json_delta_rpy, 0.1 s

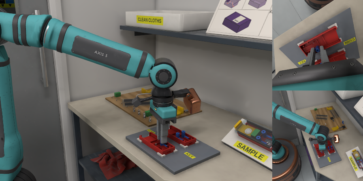R 494 -333 44, 0 0 -100, 28 96 0, 18. Camera -48 -973 482, 54 78 -31, 82 -57 -2

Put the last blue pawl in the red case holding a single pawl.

{"arm": {"position": {"x": 0.1, "y": 0.0, "z": 4.7}}}
